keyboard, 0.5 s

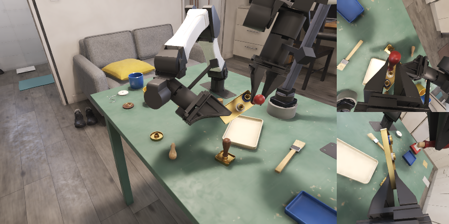R 149 318 523, 74 49 -45, -3 -65 -76, 8. L 196 240 449, -35 93 -15, -92 -30 25, 18. Camera 450, -3 51 86, 100 5 0

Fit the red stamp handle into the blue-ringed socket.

R> d3 s4 x5 L> d7 r16 w34 k10 e6 j8 x10
